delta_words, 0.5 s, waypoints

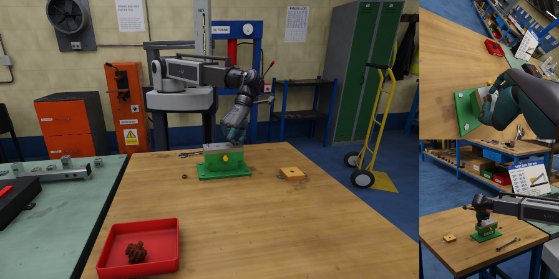R 86 298 726, -1 100 1, -64 0 -77, 5, tips 18 29 105, 18 65 105, 7 32 70, -8 29 65, -17 31 57. Base. Camera 394, -1 36 93, 100 2 0

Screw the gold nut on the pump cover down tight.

R right 2 near 2 ccw 63 tipright 1 open 1t500501499i500501500m500502512r499502510l500500509 B500500500
